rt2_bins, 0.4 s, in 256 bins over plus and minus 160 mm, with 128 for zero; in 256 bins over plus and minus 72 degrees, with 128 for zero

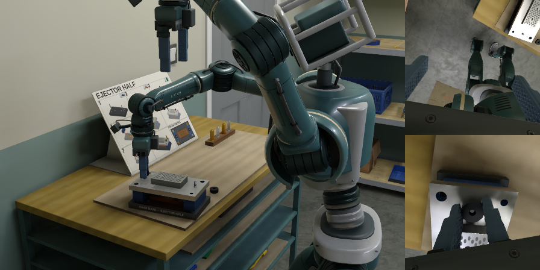R 533 -4 106, 1 0 -100, 24 -97 1, 27. L 347 231 496, 0 0 -100, 0 -100 0, 110. Base. Camera -13 1266 713, 26 -91 -34, -96 -27 0

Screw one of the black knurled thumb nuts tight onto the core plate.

0 128 128 122 128 128 128 205 128 128 128 128 128 128 0 128 128 128
